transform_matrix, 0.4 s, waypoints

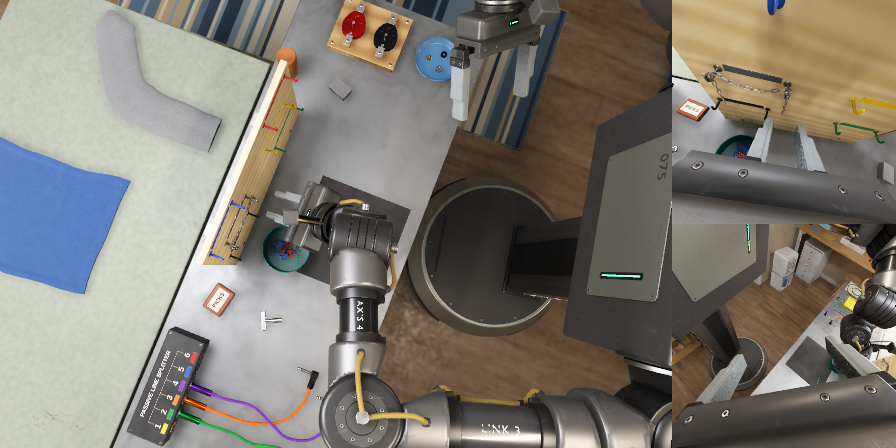R 344 -133 392, -25 73 -63, 74 57 37, 110. L 637 56 161, 74 -13 -66, -18 -98 0, 30. Base. Camera 513 142 1088, 1 -8 -100, -98 -20 0
right matrix: -0.629 0.738 -0.246 0.344 0.377 0.566 0.733 -0.133 0.680 0.368 -0.634 0.392; gripper: 0.110
left matrix: 0.644 -0.177 0.744 0.637 -0.119 -0.984 -0.131 0.056 0.755 -0.005 -0.655 0.161; gripper: 0.030
base: 0.000 0.000 0.000

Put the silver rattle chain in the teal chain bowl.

left matrix: 0.644 -0.168 0.747 0.676 -0.107 -0.986 -0.129 0.052 0.758 0.003 -0.653 0.142
